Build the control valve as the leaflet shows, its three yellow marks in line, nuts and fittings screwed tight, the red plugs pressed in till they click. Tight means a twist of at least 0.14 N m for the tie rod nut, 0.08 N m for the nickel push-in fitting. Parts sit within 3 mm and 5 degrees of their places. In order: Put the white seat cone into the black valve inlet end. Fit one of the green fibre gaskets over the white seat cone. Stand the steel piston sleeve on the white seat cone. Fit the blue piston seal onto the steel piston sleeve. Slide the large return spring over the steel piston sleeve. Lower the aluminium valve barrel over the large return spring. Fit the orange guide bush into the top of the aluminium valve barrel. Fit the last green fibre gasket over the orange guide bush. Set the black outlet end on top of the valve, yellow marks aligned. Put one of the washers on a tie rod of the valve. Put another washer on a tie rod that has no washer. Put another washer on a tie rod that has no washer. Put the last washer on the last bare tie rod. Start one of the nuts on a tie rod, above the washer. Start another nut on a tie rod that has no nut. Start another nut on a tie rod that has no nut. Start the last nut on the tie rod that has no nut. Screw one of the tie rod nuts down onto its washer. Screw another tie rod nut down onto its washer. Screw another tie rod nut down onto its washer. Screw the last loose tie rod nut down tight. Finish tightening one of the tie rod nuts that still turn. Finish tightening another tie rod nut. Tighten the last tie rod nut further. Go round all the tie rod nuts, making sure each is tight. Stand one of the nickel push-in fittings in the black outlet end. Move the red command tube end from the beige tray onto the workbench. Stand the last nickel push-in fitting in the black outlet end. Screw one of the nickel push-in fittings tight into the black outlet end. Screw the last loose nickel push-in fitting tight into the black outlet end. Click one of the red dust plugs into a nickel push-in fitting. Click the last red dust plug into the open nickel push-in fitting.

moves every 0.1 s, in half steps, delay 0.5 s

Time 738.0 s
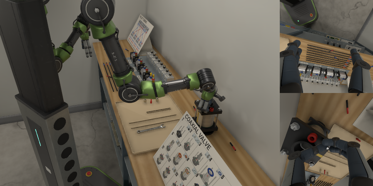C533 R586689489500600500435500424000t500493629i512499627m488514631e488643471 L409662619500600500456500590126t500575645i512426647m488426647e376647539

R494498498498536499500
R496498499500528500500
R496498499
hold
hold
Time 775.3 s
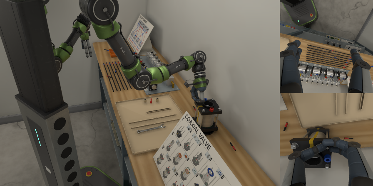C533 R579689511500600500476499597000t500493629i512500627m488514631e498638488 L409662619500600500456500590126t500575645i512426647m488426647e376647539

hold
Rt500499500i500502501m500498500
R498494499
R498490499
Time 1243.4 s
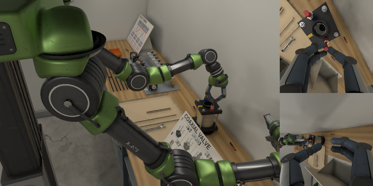C533 R621649406527562574534566433020t500481629i512518630m488518631e526639354 L594672490501600502589500454001t500511646i512489647m488496645e495631476

L497498501498500499500
L497500501496500500500
L497502501
L497504501
L497506501497500501500
L497506501
L497506501
L497508501
L496510500
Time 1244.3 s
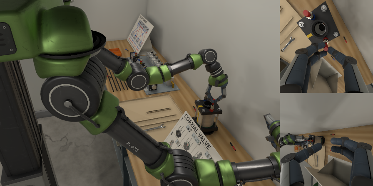C533 R621649406527561574534566433020t500481629i512518630m488518631e526639354 L594672490501600501589499454001t500511646i512489647m488496645e495631477

L496510500
Lt500494498m500501500
Lt500493497i500508497m500502499
L497502501t500494498i500508498m500501500
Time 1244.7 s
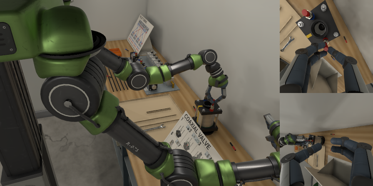C533 R621649406527561574534566433020t500481629i512518630m488518631e526639354 L595673490501600500589499454001t500511646i512489647m488496645e495631477

Lt500496498i500507498
Lm500499501
Li500508497
Lt500495498i500509497m500501500
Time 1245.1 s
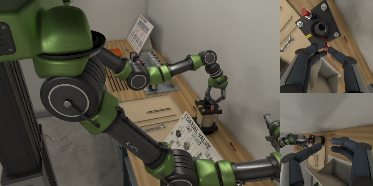C533 R621649406527561574534566433020t500481629i512518630m488518631e526639354 L594674490501600500589499454001t500510646i512489647m488496645e495631477

Lt500491496i500512495m500504498
Lt500488495i500514495m500506497
L497502501i500514494
L497506501
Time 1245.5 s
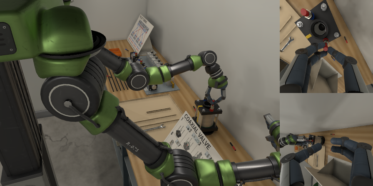C533 R621649406527562574534566433020t500481629i512518630m488518631e526639354 L594674490501600500589499454000t500510645i512488647m488496645e495631477

L497508501i500515494
L496512500t500487493i500517492m500505497
L497516498t500484492i500519491m500507496
L497518498t500482490i500521490m500509495
L497520498t500480489i500524489m500510495
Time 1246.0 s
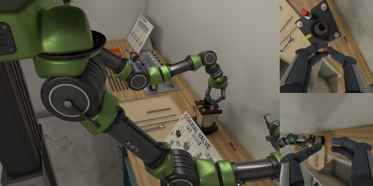C533 R621649406527562574534566433020t500481629i512518630m488518631e526639354 L594674490501600500589499454000t500509645i512489647m488499644e495631477

L496522500t500478487i500526487m500512493
L496524500t500477487i500527487m500512493
L496526500t500478487
hold
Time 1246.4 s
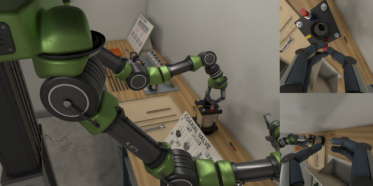C533 R620649406527561574534566433020t500481629i512518630m488518631e526639354 L594675491501600500589499455000t500508644i512488647m488500643e495631477

Lt500476486i500525489
hold
hold
hold
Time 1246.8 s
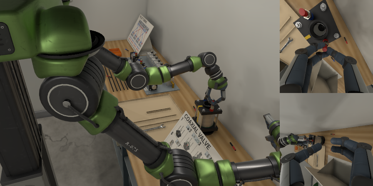C533 R620649406527561574534566433020t500481629i512518630m488518631e526639354 L595676491501600500589499455000t500507643i512488646m488502642e495631477

L491516500t500488494i500514495m500506497
L491510500t500501500i500501500m500501500
L491506500t500502500i500499500m500499500
L494500499t500502500i500498500m500497500
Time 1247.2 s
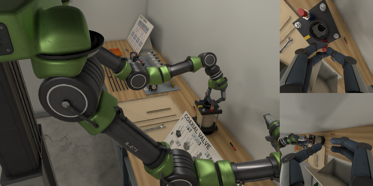C533 R620649406527561574534566433020t500481629i512518630m488518631e526639354 L595676491502600501589499455000t500506643i512488647m488502642e495630477

Lt500502500i500496500m500496500
Lt500507501i500492500m500487502
L493492500t500512501i500488499m500481503
L495494501t500512501i500492499m500482503
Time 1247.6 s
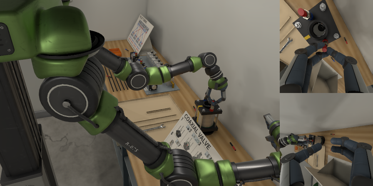C533 R621649406527561574534566433020t500481629i512518630m488518631e526639354 L595677491501600501589499454000t500508643i512487647m488501643e495631477

L497490501t500508501i500497499m500487502
L497482501t500504501
L496470502t500502501i500501500
L493462505m500498501
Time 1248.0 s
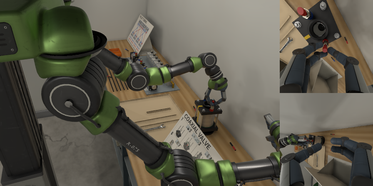C533 R621649406527562574534566433020t500481629i512518630m488518631e526639354 L595677490501600500589499454004t500511644i512483647m488497643e495631477

L482464511
L471472518
L469482522
L472490521501500503500
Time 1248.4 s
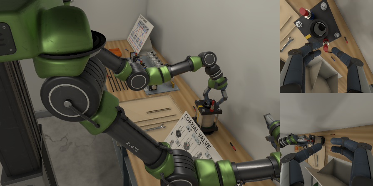C533 R621649406527562574534566433020t500481629i512518630m488518631e526639354 L594675490501600500589499454028t500523645i512476646m488479646e495631477

L480494514
L486498508
L494498503
hold
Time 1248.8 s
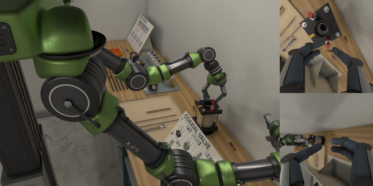C533 R621649406527561574534566433020t500481629i512518630m488518631e526639354 L592670492501600500589499454029t500524646i512477646m488477647e494632477

hold
hold
hold
L497500501
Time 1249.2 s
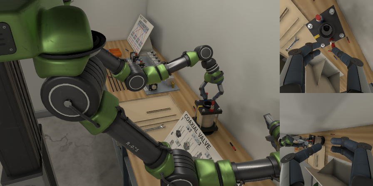C533 R621649406527562574534566433020t500481629i512518630m488518631e526639354 L590669494500600500589500454029t500524646i512477646m488477647e492633478

L497506501
L496510500
L496514500
L494514499
L494512499
L493516500t500501500
L493520500
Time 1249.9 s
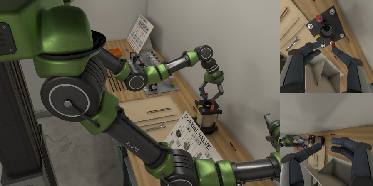C533 R621649406527562574534566433020t500481629i512518630m488518631e526639354 L589670494500600500589501454029t500524646i512477646m488477647e492633478

L493522500
L493524500t500502501
L493526500
L493528500
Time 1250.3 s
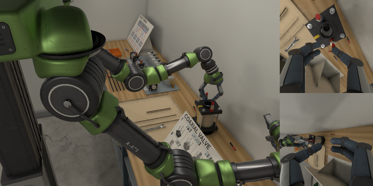C533 R620649406527561574534566433020t500481629i512518630m488518631e526639354 L589671494500600500589500454029t500523645i512477646m488477647e492633478

L493526500
L491526500t500502502
Lt500502502
L492522502
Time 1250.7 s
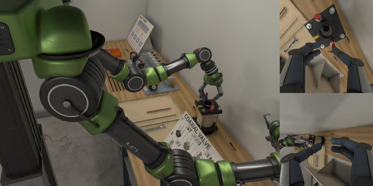C533 R620649406527561574534566433020t500481629i512518630m488518631e526639354 L589672494501600500589499454029t500524645i512477646m488477647e491634478

L494516503
L494512503
L495506501t500502502
L495502501
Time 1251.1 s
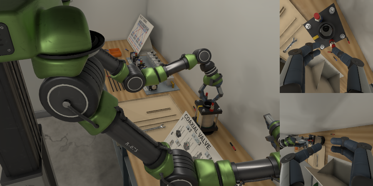C533 R620649406527561574534566433020t500481629i512518630m488518631e526639354 L589673494502600500589498454029t500524645i512477646m488477647e491634478

L496498502
L496494502
L496490502
L496486500t500501500
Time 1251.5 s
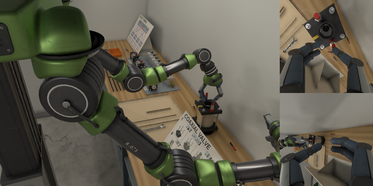C533 R620649406527561574534566433020t500481629i512518630m488518631e526639354 L589673494502600500589498454030t500524645i512477646m488477647e491634478

L496482500500500500500t500500499
L496480500t500499499
L496484500
L497488501
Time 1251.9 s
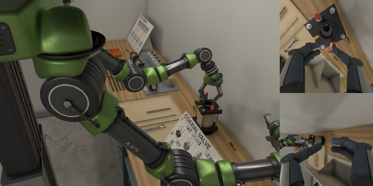C533 R621649406527562574534566433020t500481629i512518630m488518631e526639354 L589672494500600500589500454031t500525647i512477646m488477647e492634478

hold
hold
hold
L497490501
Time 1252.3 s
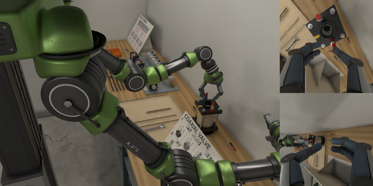C533 R621649406527562574534566433020t500481629i512518630m488518631e526639354 L589670494500600500589500454031t500525646i512477646m488477647e492634478

L496480500
L486462501500500496500
L473448503502500492500
L449440505505498482500
L422438508509498473500
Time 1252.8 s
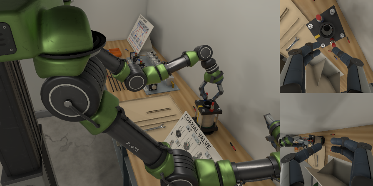C533 R621649406527562574534566433020t500481629i512518630m488518631e526639354 L589669494500600500589500454031t500525646i512477646m488477647e492633478

L396442509510498462500
L380444512510498458500
L376446512511498456500
L381450510512498459500
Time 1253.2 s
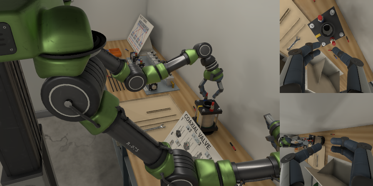C533 R621649406527562574534566433020t500481629i512518630m488518631e526639354 L588665494502600500589499454031t500525646i512477646m488477647e491634478

L403460509510498467500
L427470507507498476500
L456482505503498486500
hold
